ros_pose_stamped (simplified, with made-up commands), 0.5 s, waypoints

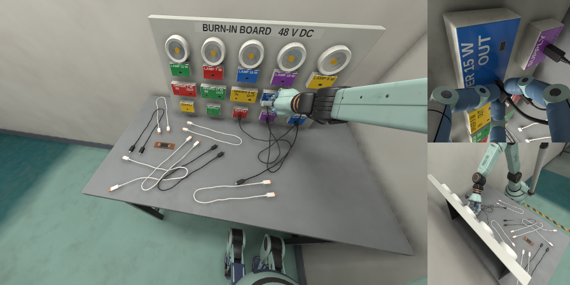R 573 84 957, 72 37 -59, -69 33 -64, 10, tips 0 -7 140, 16 7 144, -14 7 144. Base. Head 10 54. Camera 74 223 1323, 58 10 -80, 17 -99 0
pose: {position: {x: 0.5735, y: 0.0843, z: 0.9569}, orientation: {x: -0.568, y: 0.686, z: -0.099, w: 0.443}}
gripper: {position: 0.0103}
thumb: {thumb_x: 0.0000, thumb_y: -0.0070, thumb_z: 0.1404}
index: {index_x: 0.0156, index_y: 0.0070, index_z: 0.1438}
middle: {middle_x: -0.0139, middle_y: 0.0067, middle_z: 0.1440}
base: {forward: 0.0000, left: 0.0000, turn_left: 0.000}
head: {pan: 0.172, tilt: 0.935}

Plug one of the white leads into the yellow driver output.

pose: {position: {x: 0.5389, y: 0.0719, z: 0.9754}, orientation: {x: -0.568, y: 0.686, z: -0.100, w: 0.443}}
gripper: {position: 0.0200}
thumb: {thumb_x: 0.0000, thumb_y: -0.0174, thumb_z: 0.1451}
index: {index_x: 0.0170, index_y: 0.0093, index_z: 0.1459}
middle: {middle_x: -0.0164, middle_y: 0.0098, middle_z: 0.1458}
base: {forward: -0.0004, left: -0.0001, turn_left: 0.000}
